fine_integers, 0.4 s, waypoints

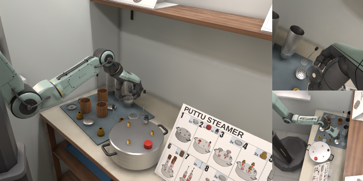R 272 -567 166, 1 -1 -100, 11 -99 1, 51, tips 19 19 149, 31 89 150, 8 88 150, -13 49 72. Base. Camera -641 -213 752, 80 -35 -49, -38 -92 3
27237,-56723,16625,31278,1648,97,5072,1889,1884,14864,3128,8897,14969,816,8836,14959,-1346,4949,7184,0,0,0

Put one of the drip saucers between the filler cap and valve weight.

15882,-57989,18161,31391,1804,-39,3611,1940,2960,14759,3040,8402,14897,800,8376,14853,-1346,5095,6798,-2,1,0
